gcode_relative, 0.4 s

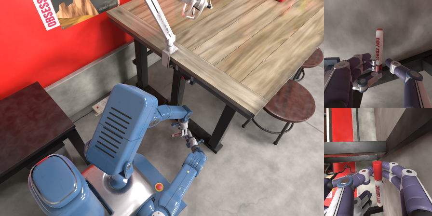R 671 79 132, 42 89 -17, -4 -17 -98, 14, tips 0 -16 145, 12 14 146, -12 14 146. L 630 98 167, 0 0 -100, 45 89 0, 32, tips 0 25 145, 12 -24 146, -12 -24 147. Camera -26 -311 1491, 43 40 -81, 71 -70 3

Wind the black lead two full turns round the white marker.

T1 G91 G1 X0.0 Y0.0 Z0.0 A0.0 B0.0 C0.0 S0.1
T2 G91 G1 X-18.6 Y2.4 Z31.0 A-2.2 B3.1 C13.2 S32.5
